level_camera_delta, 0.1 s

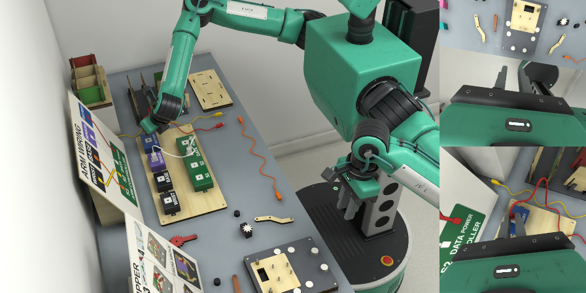R -309 1054 1270, -47 77 43, 67 -1 75, 11. L 244 883 742, -13 99 -4, -31 -1 95, 25. Base. Camera 1143, -4 67 74, 100 6 0

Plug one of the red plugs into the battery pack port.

R500506501500500500489 L500500500
